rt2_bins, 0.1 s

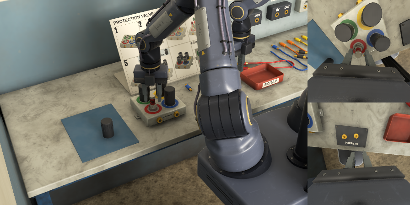R 397 -116 153, 0 0 -100, 15 -99 0, 24. L 489 174 90, 0 0 -100, -59 -81 0, 36. Base. Camera -525 679 860, 73 -37 -57, -48 -88 -5

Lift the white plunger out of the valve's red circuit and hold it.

0 128 128 128 128 128 128 200 128 128 124 128 128 128 171 128 128 128
